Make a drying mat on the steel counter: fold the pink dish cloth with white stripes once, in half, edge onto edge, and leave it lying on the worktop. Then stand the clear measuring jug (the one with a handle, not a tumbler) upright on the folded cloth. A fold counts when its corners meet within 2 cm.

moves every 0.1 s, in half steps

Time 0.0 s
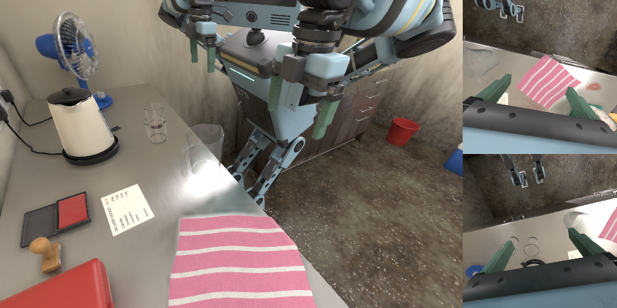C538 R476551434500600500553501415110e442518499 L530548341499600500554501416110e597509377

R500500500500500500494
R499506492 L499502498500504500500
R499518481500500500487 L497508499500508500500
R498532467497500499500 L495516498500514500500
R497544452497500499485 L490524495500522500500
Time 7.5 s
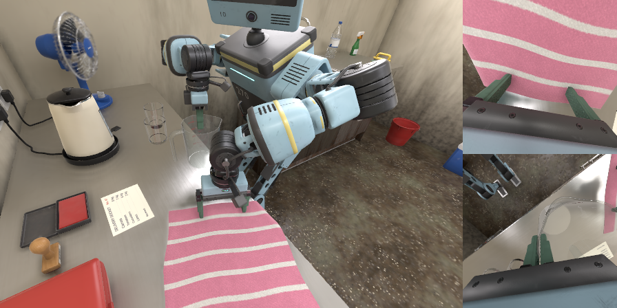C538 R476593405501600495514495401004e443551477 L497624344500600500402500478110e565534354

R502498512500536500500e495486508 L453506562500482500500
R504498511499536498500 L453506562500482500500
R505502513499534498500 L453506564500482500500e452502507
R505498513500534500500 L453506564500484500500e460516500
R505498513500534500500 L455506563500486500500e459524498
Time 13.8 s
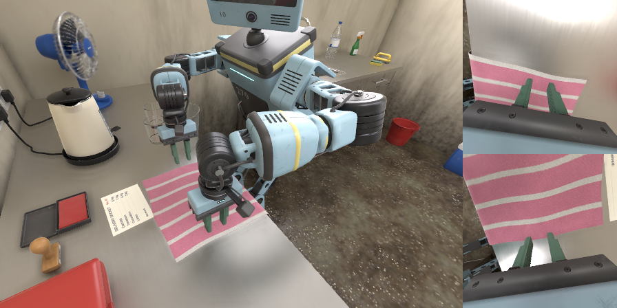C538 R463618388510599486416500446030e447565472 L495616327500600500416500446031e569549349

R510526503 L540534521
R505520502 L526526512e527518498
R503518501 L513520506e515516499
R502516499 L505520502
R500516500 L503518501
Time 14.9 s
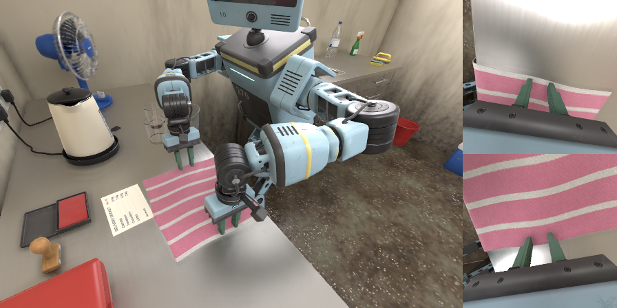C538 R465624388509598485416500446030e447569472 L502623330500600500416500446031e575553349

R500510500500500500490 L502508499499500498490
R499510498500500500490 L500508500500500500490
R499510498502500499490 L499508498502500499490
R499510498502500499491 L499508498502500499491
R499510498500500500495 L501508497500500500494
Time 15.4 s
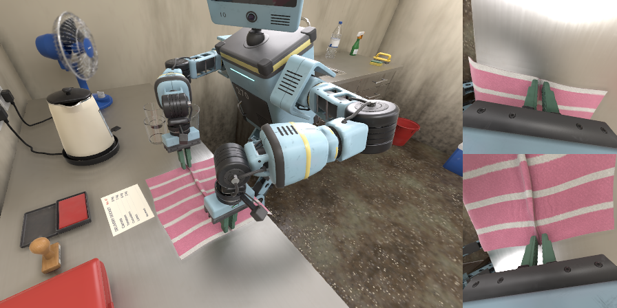C538 R465624388510598485416500446005e447569472 L502623330500600500416500446004e575553349

R499510498500500500495 L501508497500500500495
hold
hold
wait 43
R494490496497500499500 L496488495
R491470493494500496500 L491468493
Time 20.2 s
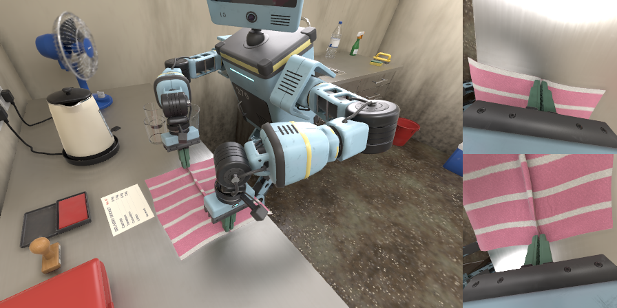C538 R464622388510598484416500446002e446568473 L501622330500600500416500446002e575553349

R488444492 L486444492
R485428493497500499500 L485428493
R483422489497500499500 L481424490
R480424486494500496500 L478424487
R475426486489500493500 L475426486
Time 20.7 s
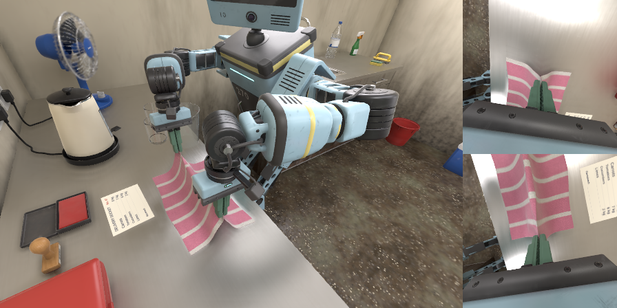C538 R459602385513597479416500446002e447559472 L496602327500600500416500446002e571546350

R471428485486500490500 L475428484
R473428484484500491500 L475430484e462476506
R477434483484500491500 L475434484e462482506
R482450485488500492500 L480450486e469482507
R486466490492500495500 L486466490
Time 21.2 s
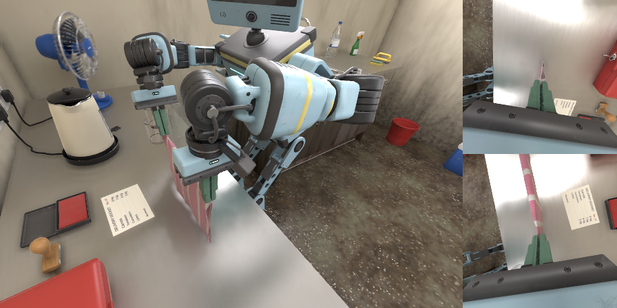C538 R453586381521592468416500446002e447553474 L490586323500600500416500447002e562539352

R494482496 L494484496
hold
L500500500
R500502500
hold
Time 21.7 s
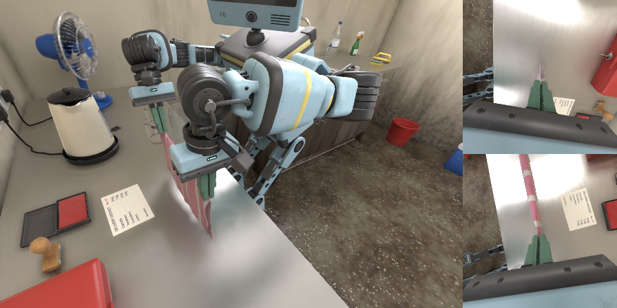C538 R452584380522591466416500446002e447552474 L489583323500600500415500447002e560538352

hold
hold
hold
hold
hold
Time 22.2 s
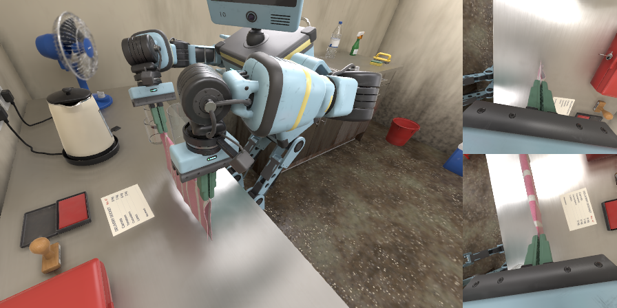C538 R452584380522591466416500446002e447552474 L489583323500600500415500447002e560538352

hold
hold
R505514502503500501500 L505516502
R511528507508500504500 L511530507
R519534512510500505500 L521532509
R527530516511500507500 L528530513
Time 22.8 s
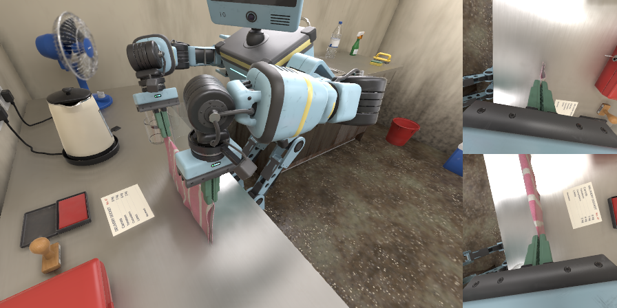C538 R455589382520593470416500446002e446554474 L492588324500600500416500447002e564540351

R530528519512500508500 L532528518
R537528520512500508500 L535526521
R545532524511500507500 L545532524
R551538528511500507500 L551538528
R553542529511500507500 L553542529
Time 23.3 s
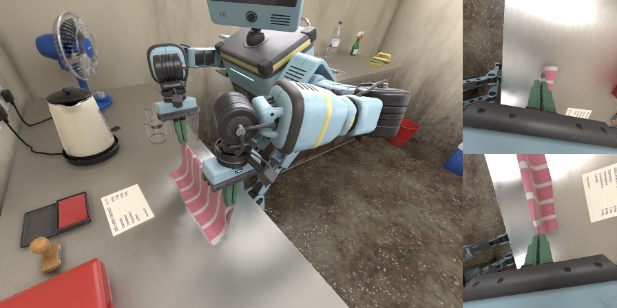C538 R466597388512597480416500446002e446556474 L503597330500600500416500446002e578545351

R553546529511500507500 L551546528
R548550527511500507500 L548550527
R546552526510500505500 L548552527
R545550524508500504500 L545550524
R542548523508500504500 L541548523
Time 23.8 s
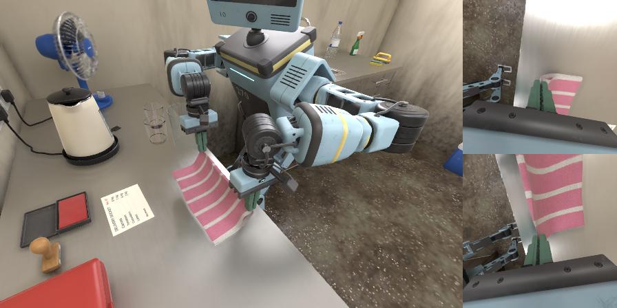C538 R480611395507599489416500446002e447560473 L517611337500600500416500446002e593555352

R535544521 L533544520
R530540517 L530542517
R523534515 L525536514
R519528512 L521528511
R511518507 L512516508
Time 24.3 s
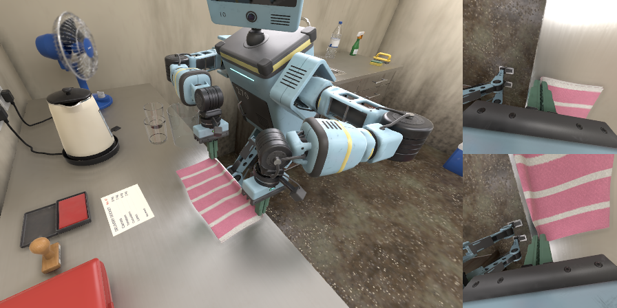C538 R488621400506599491416500446002e447565472 L525621342500600500416500446002e601562355

hold
L500500500
hold
R500500500500500500523 L500500500500500500523
R500498500 L500498500
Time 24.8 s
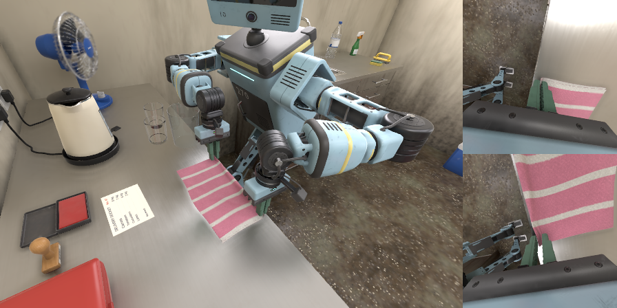C538 R488622400506599491416500446018e447565472 L525622342500600500416500446010e601562355

R500494500 L500494500
R500490500 L500490500
R498486501 L500486500
R494474502 L500472500
R489458506 L499456498
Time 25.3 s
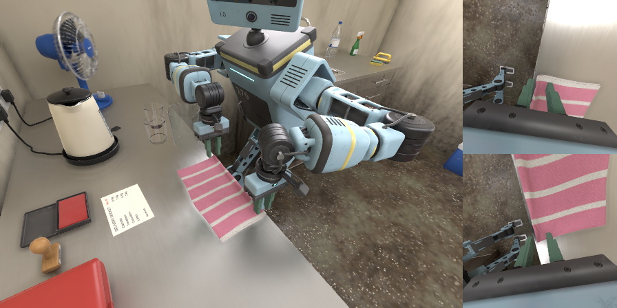C538 R487617401506599491416500446025e446563473 L525616342500600500416500446025e601562355

R485434510 L504434494
R479414512501498502500 L510418488
R475402513 L526414471
R473398514503500501500 L537420456
R471400515e497440516 L543434450
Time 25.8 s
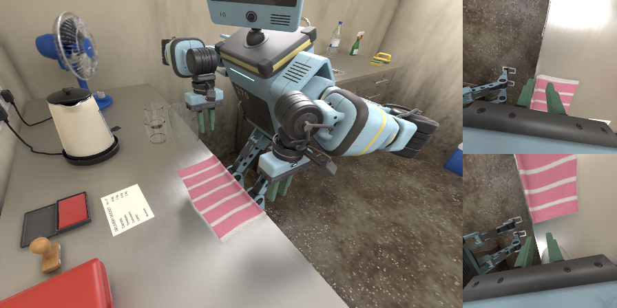C538 R481592404505600492416500446025e444551476 L531595335499600500416499446025e603560356

R467406521502500499504 L541448449
R456432544497500497500 L532464460
R445464565492500495507 L523476475
R436488579489500493500 L510486488
R434502582489500493504
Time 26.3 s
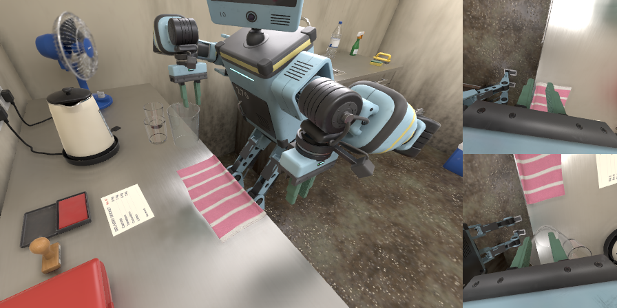C538 R466579420509599485416500446039e432545492 L538587327500600500415499447025e604560356

R436508581491500493500
R437508583491500493505
R437508583489500493500
R439508582489500493503
R442506575491500493500
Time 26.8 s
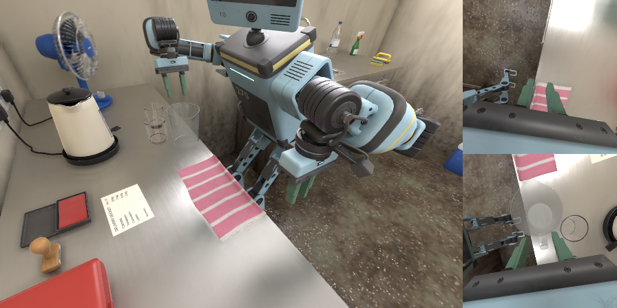C538 R451581441515596476416499446046e418554522 L538587327500600500415500447025e604560356

R451504563493500494500
R464504547494500496500
R477502530497500497500e498508541
R488502515e500496523
R497500503e500496506
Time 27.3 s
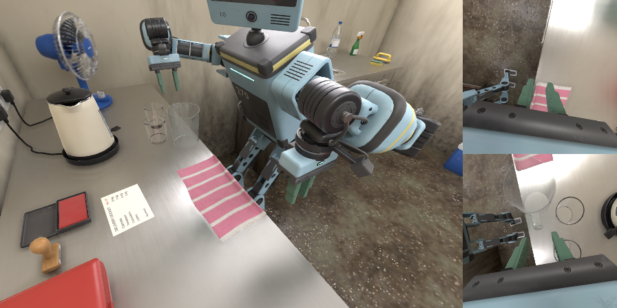C538 R442582452518594471416500446046e416558538 L538587327500600500415500447025e604560356

hold
hold
R504514494
R509530490500502500500
R514544486
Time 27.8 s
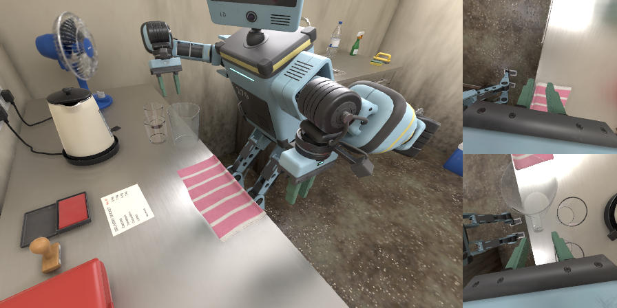C538 R443586451518594471415500447046e416559537 L538587327500600500415500447025e604560356

R515556482500502500500
R512558481
R511552483
R508542488
R505528492
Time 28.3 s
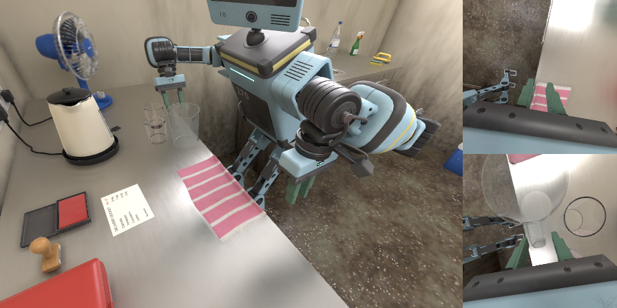C538 R446600446518594471415500447046e416567534 L538587327500600500415500447025e604560356

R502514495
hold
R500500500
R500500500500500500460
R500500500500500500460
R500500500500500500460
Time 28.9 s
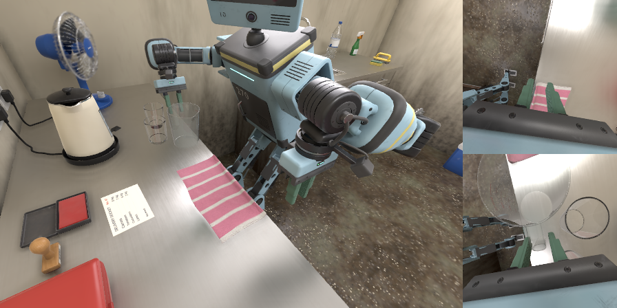C538 R447601446518594471415500447027e416568534 L538587327500600500415500447025e604560356

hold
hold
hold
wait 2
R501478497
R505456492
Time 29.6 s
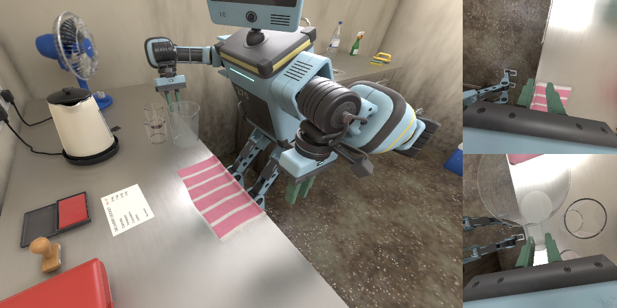C538 R447598446518594471415500447022e416567533 L538587327500600500415500447025e604560356

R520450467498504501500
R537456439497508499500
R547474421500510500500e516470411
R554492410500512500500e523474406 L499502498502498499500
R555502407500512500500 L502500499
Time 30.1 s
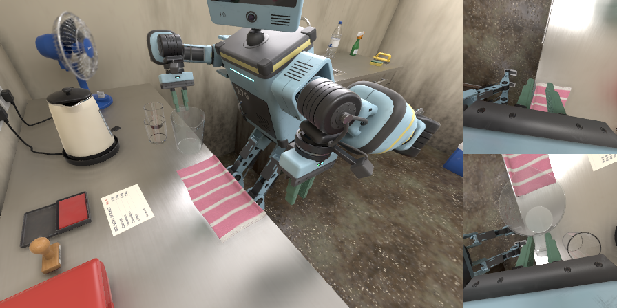C538 R458590426515594470411500455022e419559514 L538587327500600500416500446025e604560356

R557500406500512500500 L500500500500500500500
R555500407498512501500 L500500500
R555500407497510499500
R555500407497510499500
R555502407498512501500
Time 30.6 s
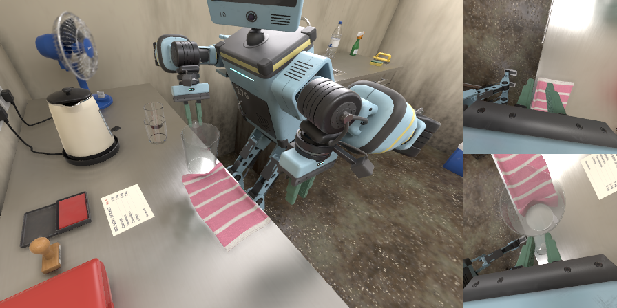C538 R474591400512594468406500465021e432556488 L538587327500600500416500446025e604560356

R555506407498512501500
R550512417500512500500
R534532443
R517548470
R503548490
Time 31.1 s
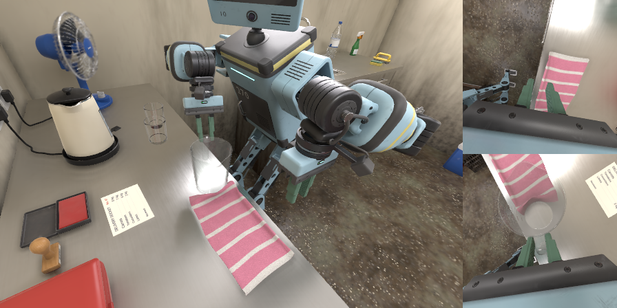C538 R483593385510593465404499471022e447555473 L538587328500600500416500446025e604559356

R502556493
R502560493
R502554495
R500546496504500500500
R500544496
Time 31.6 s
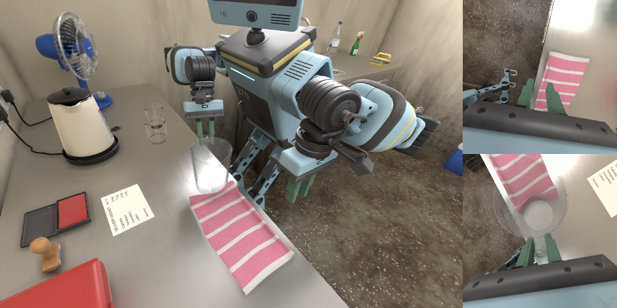C538 R483596385510593466404499472022e447557473 L538587328500600500416500446025e604560356

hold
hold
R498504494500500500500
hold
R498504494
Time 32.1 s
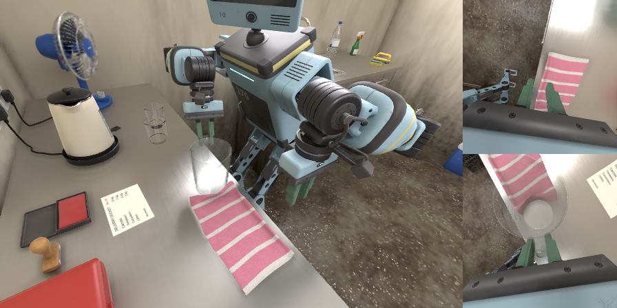C538 R483596384509594466404499472022e447556473 L538587327500600500416500446025e604560356

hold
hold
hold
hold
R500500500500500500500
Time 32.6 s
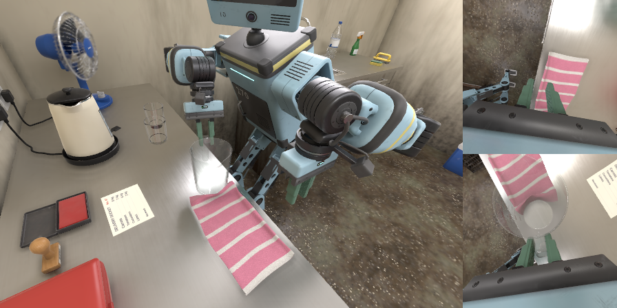C538 R483596384509593466404499472022e447556473 L538587327500600500416500446025e604560356

hold
hold
hold
R498500501500500500526
hold
hold
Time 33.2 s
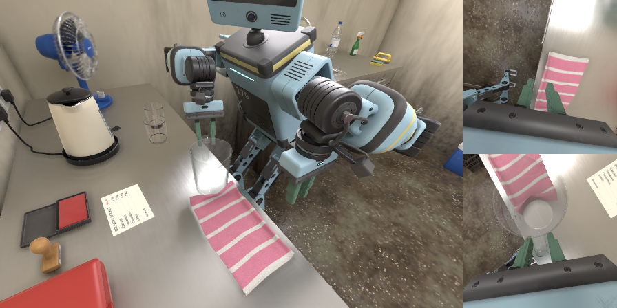C538 R483596384509594466404499472037e447556472 L538587327500600500416500446025e604560356

hold
R499502503
R498506511502498499500
R495502521504498499500
R493472533
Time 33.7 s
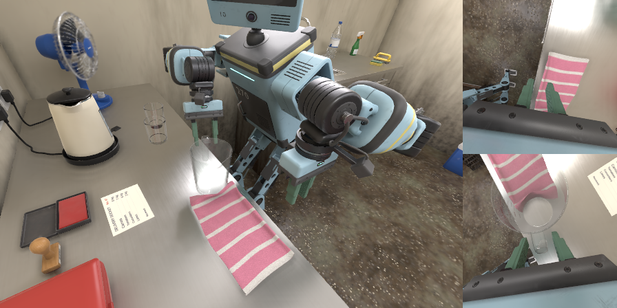C538 R483596387510594467404500471048e446557474 L538587327500600500416500446025e604560356

R490440542
R494432558
R498440571
R502454574
R506468568
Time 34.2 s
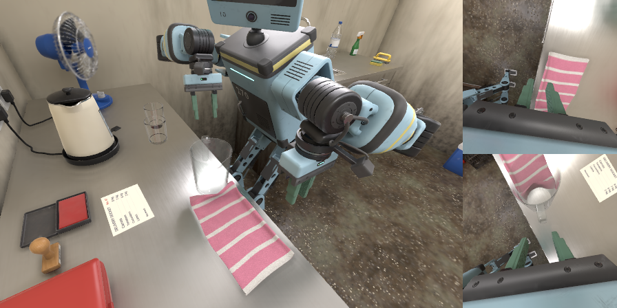C538 R481580403510594467404500471048e437549484 L538587327500600500416500446025e604560356

R507480553
R504486535
R502494516
hold
hold
hold
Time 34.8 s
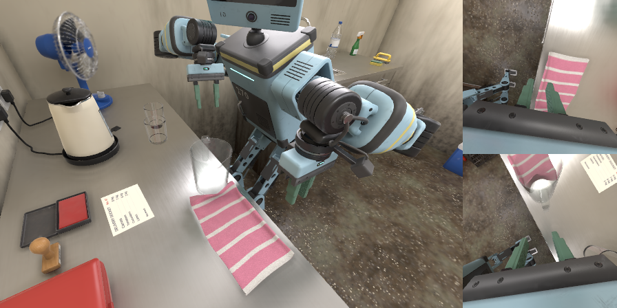C538 R482577411510594467404500471048e434547489 L538587327500600500416500446025e604560356

hold
R500500500 L484496508500500500504
L465490519500500500511
L445486529
L430482536500500500507
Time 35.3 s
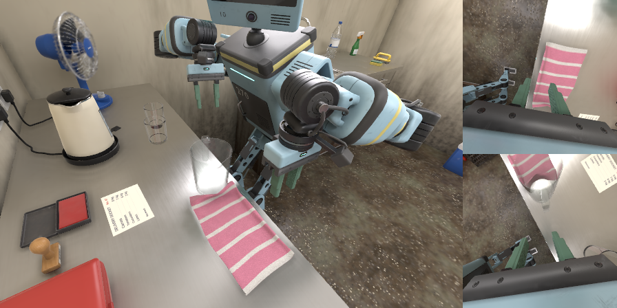C538 R482577411510594467404500471048e434547489 L531585331500600500416500446036e600555355

L419480541
L414480545500500500503
L413484547
L413488547e428454497
L413492547502498499500e423462499
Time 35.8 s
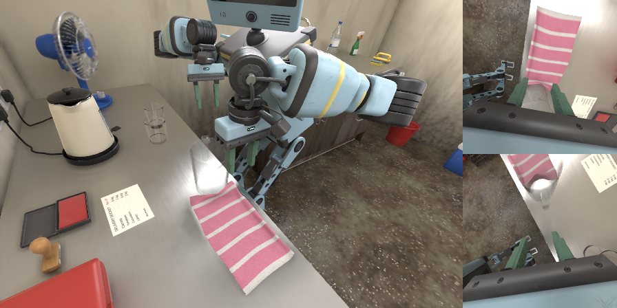C538 R482577411510594467404500471048e434547489 L505581345501600500416501446046e582540353

L412496545504496499500
L412498545
L413498547501498497500
L420500542501498497500
L430500536502498499500
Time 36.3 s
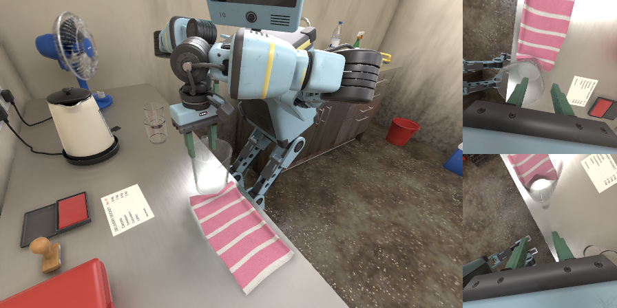C538 R482577411510594467404500471048e434547489 L482580357504600502417505444046e559530356

L450500527
L468498516500500500500
L486500507
hold
L500500500
hold
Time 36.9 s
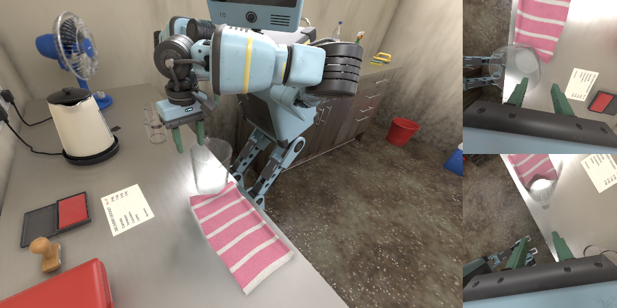C538 R482577411510594467404500471048e434547489 L476580360504600503418505444046e551529358

L500502500500498500500
L504522500500496500500
L508544504500494500500
L506566504e505528485
L505576502e503534484
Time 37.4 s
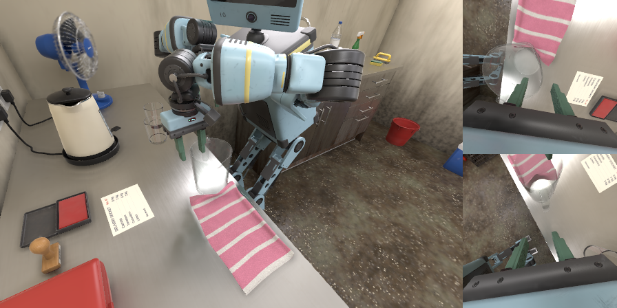C538 R482577411510594467404500471048e434547489 L477589361504600503420505441046e552532356

L503566501
L503546501
L503522501
L501506502
hold
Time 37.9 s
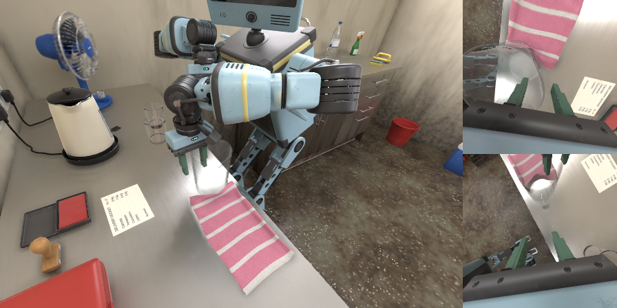C538 R482577411510594467404500471048e434547489 L477600361504600503420505441046e552536354

L500500500500500500460
L500500500500500500460
L500500500500500500460
L500500500500500500469
hold
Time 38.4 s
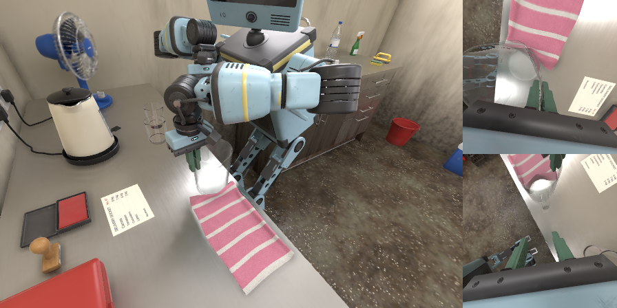C538 R482577411510594467404500471048e434547489 L477599361504600503420505441004e552536354

hold
hold
hold
L496484501
L495464504
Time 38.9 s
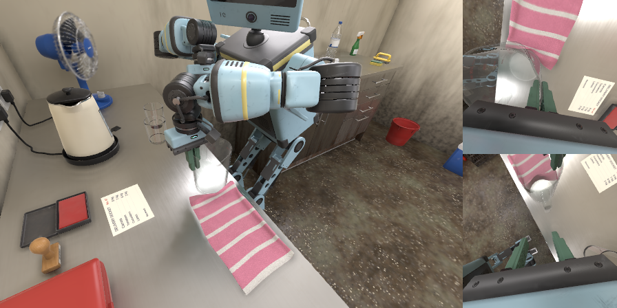C538 R482577411510594467404500471048e434547489 L477597361504600503420505441004e551536355

L499446503
L502440499
L501446497
L501462497
L502480499
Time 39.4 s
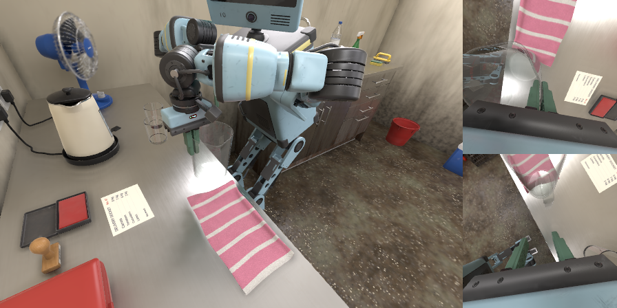C538 R482577411510594467404500471048e434547489 L477585361504600503420505441004e552530357

hold
hold
hold
L508500482
L519500459
L530500436502498499500
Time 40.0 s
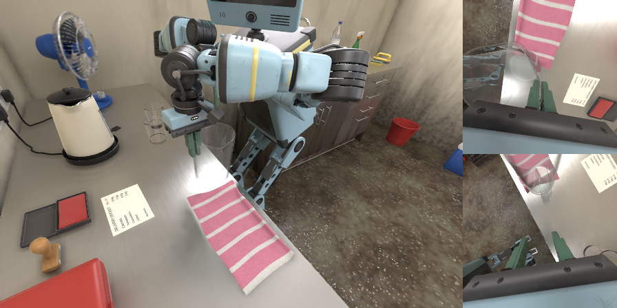C538 R482577411510594467404500471048e434547489 L479584357504600503419505441004e554531356

L537500420
L541500408e531524486
L543500403
L545504402
L543510407499500498500
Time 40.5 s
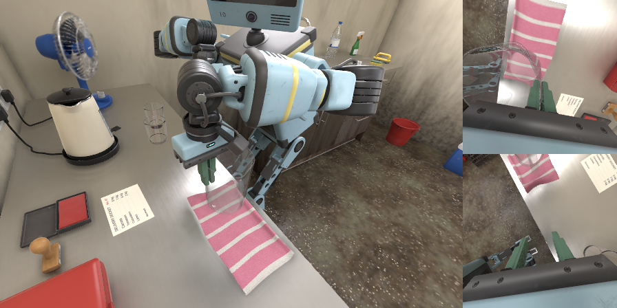C538 R482577411510594467404500471048e434547489 L490585332504600504420505440004e562536353

L532532431
L520552456
L508550480
L502536495
L501522502
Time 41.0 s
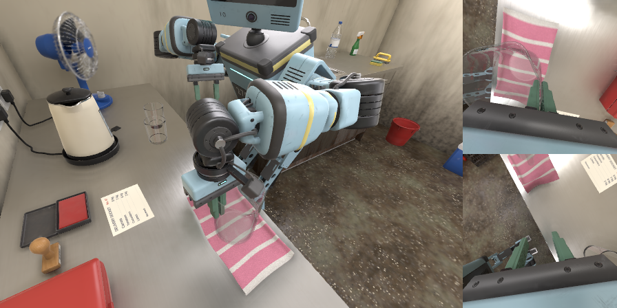C538 R482577411510594467404500471048e434547489 L495596321504600503420505440004e563541351

L501516502
L500512500
L500512500
hold
hold
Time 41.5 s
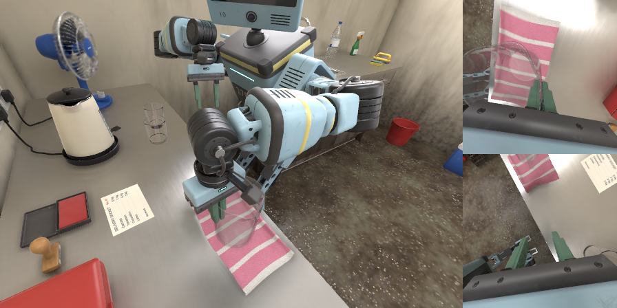C538 R482577411510594467404500471048e434547489 L495599321504600503420505440004e563542351

hold
L500502500500500500540
L500502500500500500540
L500500500500500500533
hold
